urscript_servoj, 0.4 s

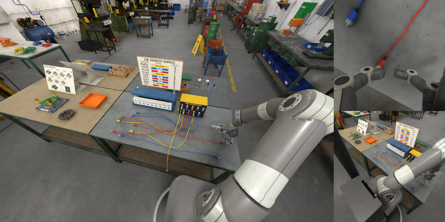R joints 30 44 18 106 -31 38 -46, 574 -138 72, 1 2 -100, 80 60 2, 18, tips 0 -21 157, 30 125 157, 0 20 160, -30 122 159. Torso joints 841. Base. Camera 15 179 889, 64 19 -74, 29 -96 0
servoj([0.5242, 0.7743, 0.3120, 1.8490, -0.5407, 0.6571, -0.7951])
rq_move(226)
set_thumb([0.000, -0.021, 0.157])
set_index([0.030, 0.125, 0.157])
set_middle([0.000, 0.020, 0.160])
set_ring([-0.030, 0.122, 0.159])
set_torso([0.841])
set_base([0.000, 0.000, 0.0000])

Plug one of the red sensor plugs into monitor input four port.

servoj([0.5220, 0.7776, 0.2838, 1.8476, -0.5437, 0.6608, -0.7715])
set_middle([0.000, 0.019, 0.160])
set_ring([-0.030, 0.125, 0.157])
